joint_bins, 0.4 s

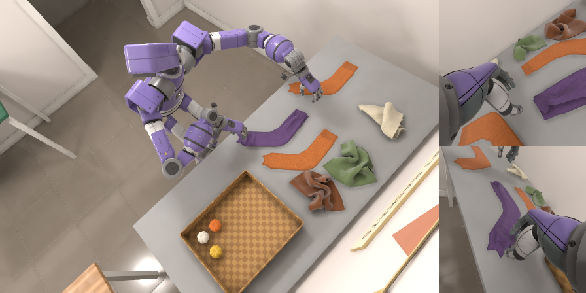R joints 91 40 -76 135 37 -86 65, 419 -32 81, 0 0 -100, 92 40 0, 35, tips 16 25 124, 21 74 125, 4 74 125, -13 75 122. L joints 99 49 -59 81 62 -66 19, 656 278 135, 0 1 -100, -99 16 0, 47, tips 15 -16 124, 21 -78 125, 4 -78 125, -13 -78 122. Torso joints 386. Base. Camera 885 -509 1311, -37 27 -89, 84 52 -19

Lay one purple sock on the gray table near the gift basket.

115 124 119 116 109 140 127 105 128 128 128 128 126 128 128 128 128 128 128 128 128 128 128 128 128 128 128 126 128 128 128 128 128 128 128 128 128 128 128 128 128 128 128 128
